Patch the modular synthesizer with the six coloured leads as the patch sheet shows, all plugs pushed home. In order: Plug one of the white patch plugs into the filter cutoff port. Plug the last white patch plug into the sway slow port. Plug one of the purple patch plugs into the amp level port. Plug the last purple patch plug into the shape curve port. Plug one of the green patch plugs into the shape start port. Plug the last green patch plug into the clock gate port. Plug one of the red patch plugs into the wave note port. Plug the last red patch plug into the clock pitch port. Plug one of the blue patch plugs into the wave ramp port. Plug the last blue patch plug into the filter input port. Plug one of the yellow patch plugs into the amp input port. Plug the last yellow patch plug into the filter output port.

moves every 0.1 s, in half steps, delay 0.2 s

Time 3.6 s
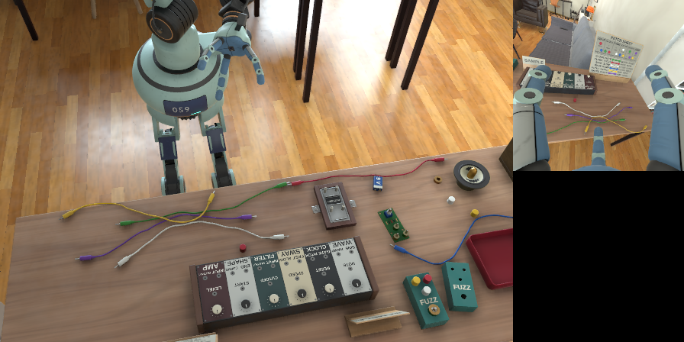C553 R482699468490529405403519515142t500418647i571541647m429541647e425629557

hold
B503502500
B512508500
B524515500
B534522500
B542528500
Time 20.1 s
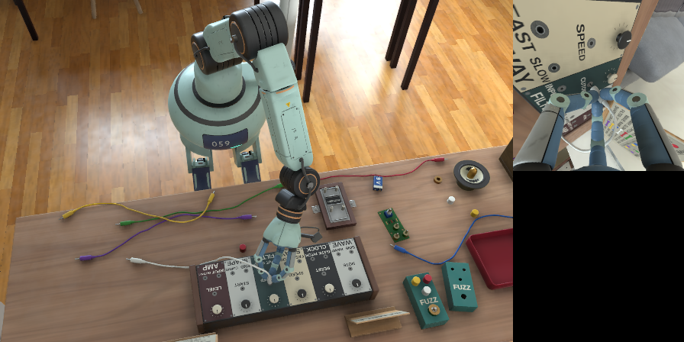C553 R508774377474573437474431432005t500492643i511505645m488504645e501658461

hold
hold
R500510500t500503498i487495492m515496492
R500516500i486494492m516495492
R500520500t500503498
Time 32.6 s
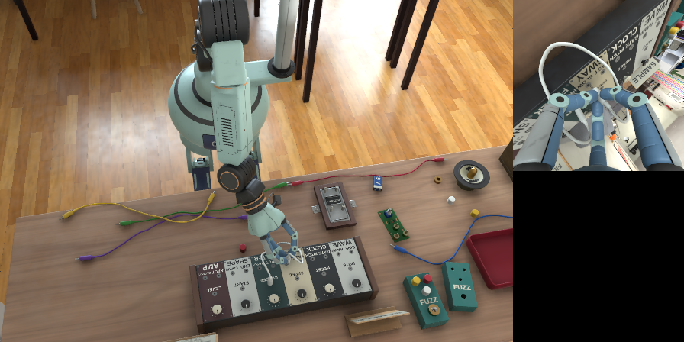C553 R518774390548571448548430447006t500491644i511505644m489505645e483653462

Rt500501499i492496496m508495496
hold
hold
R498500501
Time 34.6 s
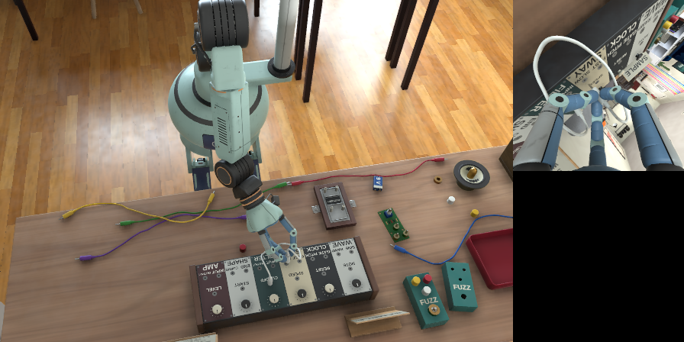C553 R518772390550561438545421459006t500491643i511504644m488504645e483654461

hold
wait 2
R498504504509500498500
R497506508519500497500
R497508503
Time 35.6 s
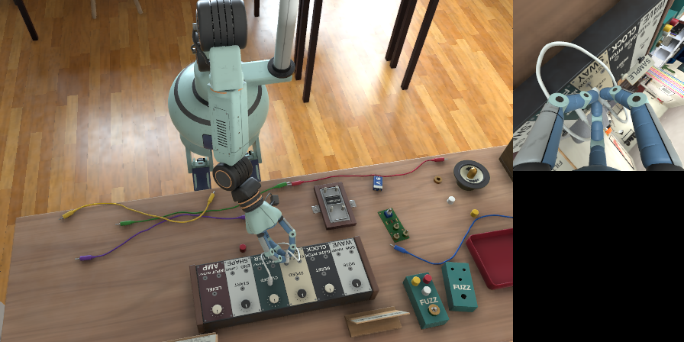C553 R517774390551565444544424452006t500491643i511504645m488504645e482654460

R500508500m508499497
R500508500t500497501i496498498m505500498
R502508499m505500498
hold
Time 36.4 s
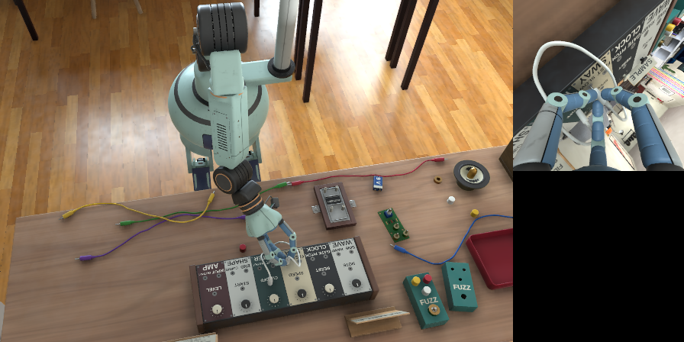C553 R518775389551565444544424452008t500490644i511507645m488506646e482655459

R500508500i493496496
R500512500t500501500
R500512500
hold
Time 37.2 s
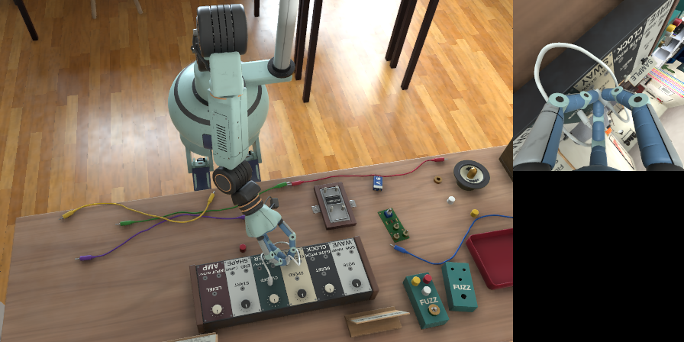C553 R517776390552564444544424453007t500492643i511507645m489506645e482656458

Rt500501499i492495496m507496496
Ri492494496m508495496
Rt500501499i491494495m509495495
hold
R502504499t500498501i494495497m506497497
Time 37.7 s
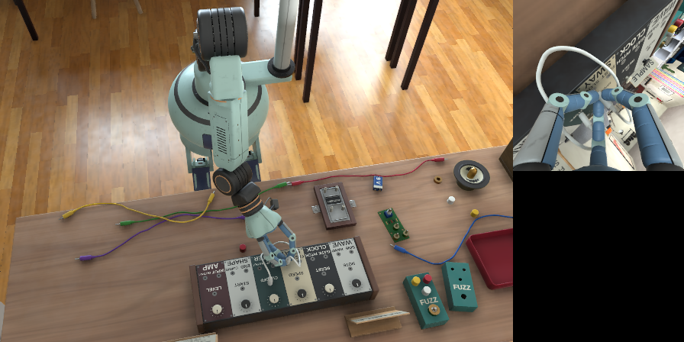C553 R517778390552564443544423453006t500492642i511507644m489506644e482657457

R502498499t500493503i500499500m500500501
R505490496505500506500t500490504i505502502m495503502
R506480495509500508500i505503502m495504502
R509472495509498508500i505504502m495505502
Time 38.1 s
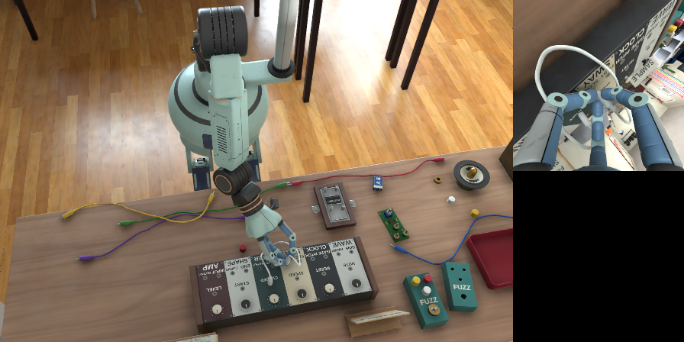C553 R518777390551565444544424452009t500488644i512506645m488505645e482657458

R507474496509500508500i502502501
R503484497t500499500m499501500
R502494499501500502500
Ri499500500
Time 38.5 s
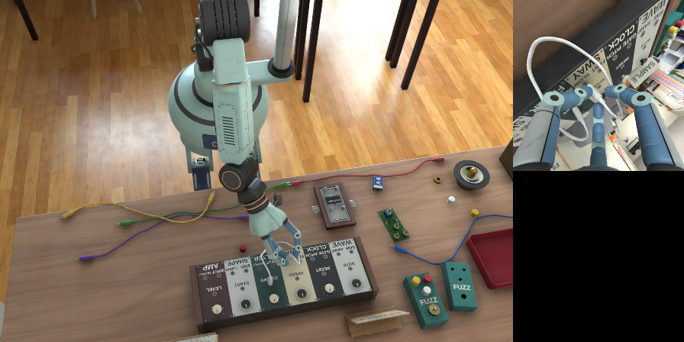C553 R519772389547572449549430447022t500481647i517509647m483510647e483652463

Rt500501500
Rt500505500i496498500m504498500
R500500497t500501500i496498500
R502500496t500499500i496497500m504498500
Ri495497500m504497500
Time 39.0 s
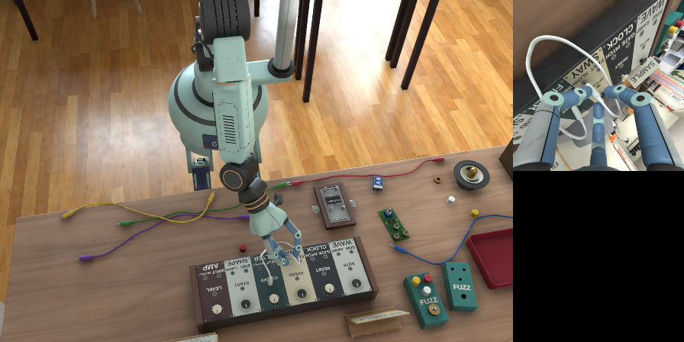C553 R519772389547572449549431447020t500481647i515509647m484509646e483651463

Rm504497500
R498504501i495497500m504497500
R497508503i495497500m502499500
R498514504t500502499i498499499m502499499
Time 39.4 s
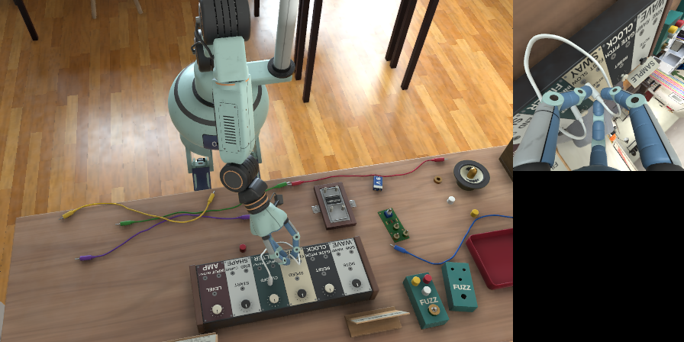C553 R519772388547572449549431447013t500480647i510506647m489506647e483652463

R497522505t500505498i495496496m506496496
R495526504t500508497i491493493m510493494
R496528501t500508497i489491493m512492493
R497530503m511491493
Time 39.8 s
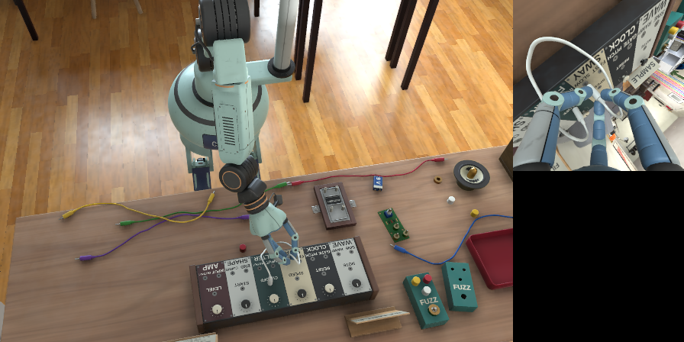C553 R519774389547572449549430448011t500482646i509507647m490508647e483652462

R498530501
R498530501
hold
hold
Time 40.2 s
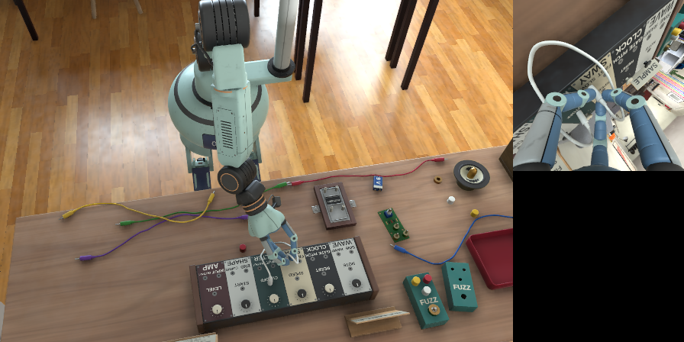C553 R518776390548571448548429448010t500488644i509510647m491511646e483654460

hold
R502504499i490492494m509491495
R502498499i497497498m503497498
R500498500t500499500i501501500m499501500
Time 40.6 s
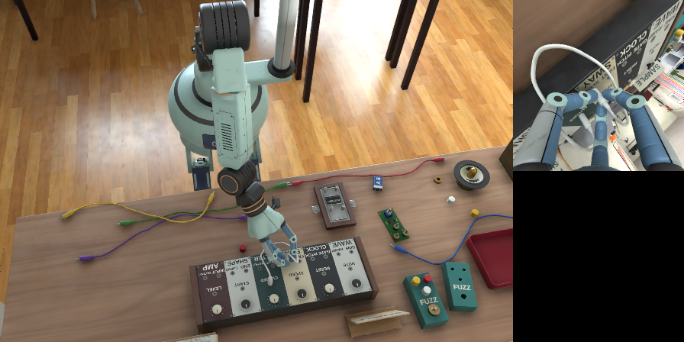C553 R518778390547571448549430448010t500491642i510509648m490512647e483655459

Rt500498500i503503500m498503500
R497496503t500495500i504503500m496503500
R492490506t500491502i507503499m494501499
R485478516t500492502i505501499m495499499
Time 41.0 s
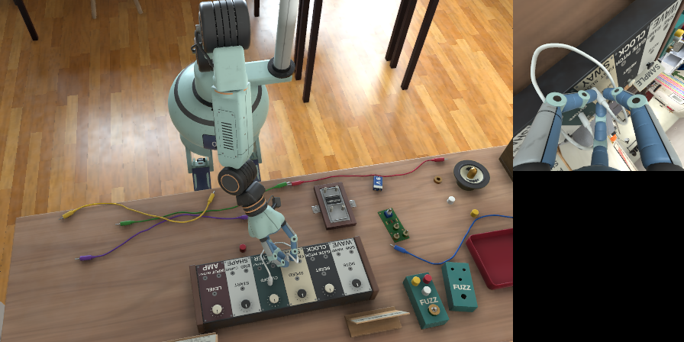C553 R518777390547572449549431447013t500489643i512510648m488512647e483654460

R480466523t500496502i503500499m497498500
R477458525t500499502i501499500
R478458524t500499501m499499500
R486474515
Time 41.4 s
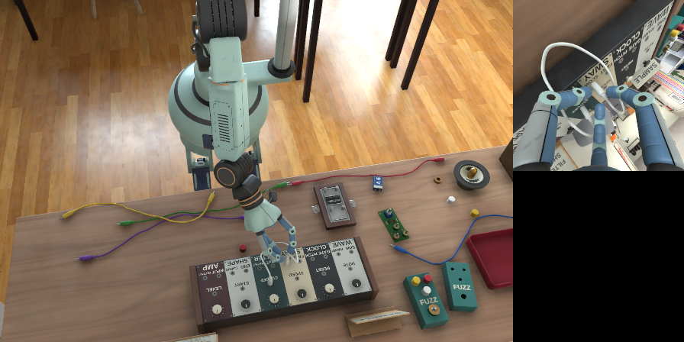C553 R515772393547572449549430447025t500480645i518512647m483512646e481650464

Rm500499500
hold
R502500499
R500496500
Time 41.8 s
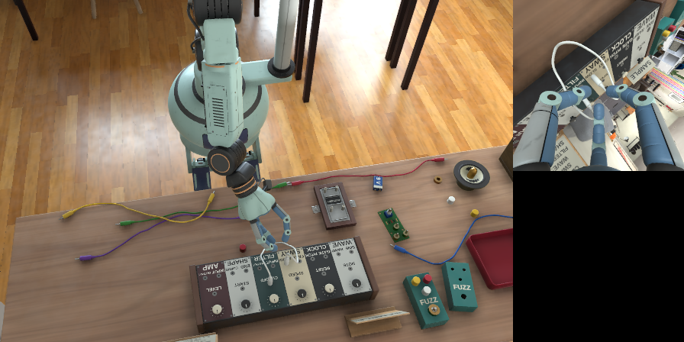C553 R512767396547572449549431447026t500479646i518511647m482511646e479646470

R495478504
R491460508502502499500
R488454513508508494500
R485460516515516484500
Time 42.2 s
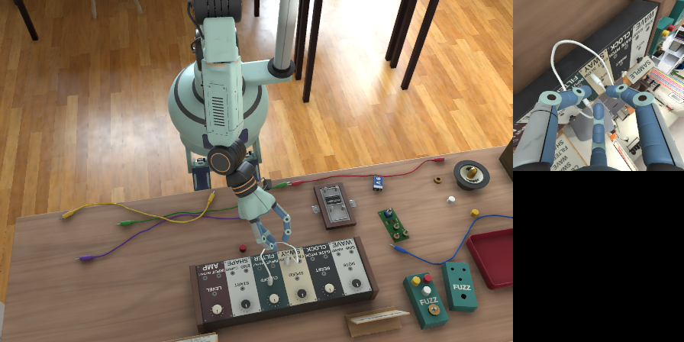C553 R512765396547572449549431447026t500479646i518511647m482511647e479644472

R482470518525524476500
R478478521532530473500
R472484526535532473500
R468488530536532472500
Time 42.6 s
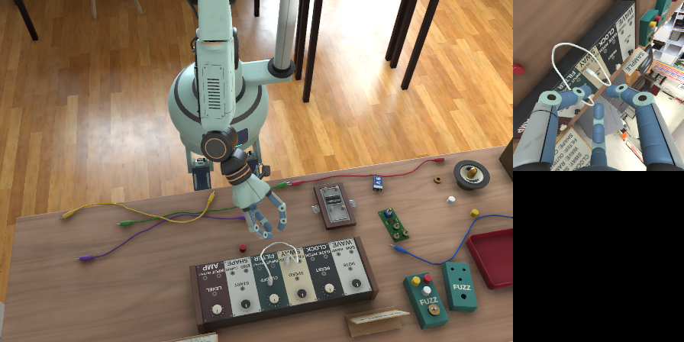C553 R508756400549572451535432435026t500479646i518511647m482511647e477639480

R465488533536532472500
R463490534536532474500
R462494535540532476500
R463496534539530477500
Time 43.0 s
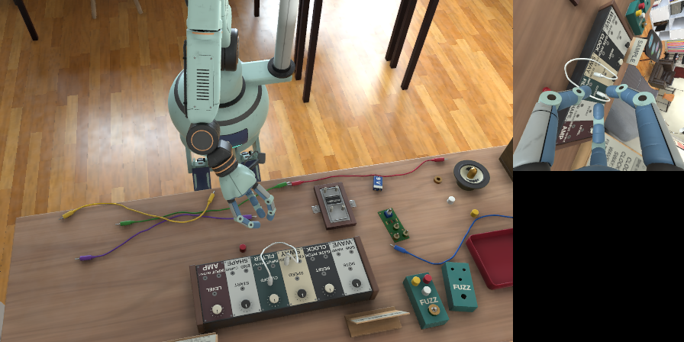C553 R502753407554573458504448415026t500479646i518511647m482511647e474637484

R464498531540530479500
R465500533541530481500
R463504534543532482500
R460508537543532482500
